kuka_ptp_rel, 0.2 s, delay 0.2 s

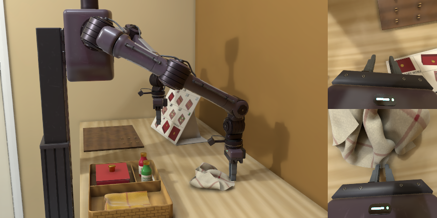R joints 61 24 -88 37 -62 -8 109, 566 -272 13, 0 0 -100, 15 99 0, 15. L joints 91 51 -123 115 -59 -13 136, 374 219 136, 0 0 -100, 25 97 0, 39. Torso joints 849. Base. Camera 5 -1583 573, 21 96 -20, 98 -22 -1

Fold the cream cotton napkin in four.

R: PTP_REL {A1 -0.03, A2 0.10, A3 0.02, A4 0.17, A5 0.01, A6 -0.04, A7 0.03}
R: GRIP(8.3)
